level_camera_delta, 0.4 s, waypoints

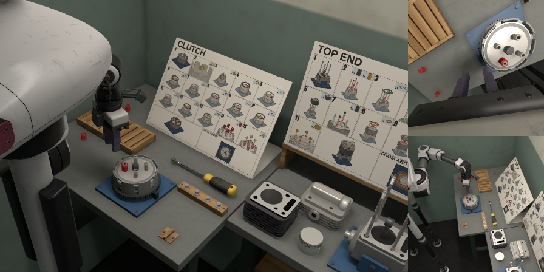R -203 728 933, 0 100 0, 61 0 -79, 30. Base. Camera 1643, 4 59 80, 100 -6 0

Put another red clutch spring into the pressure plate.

R408538624
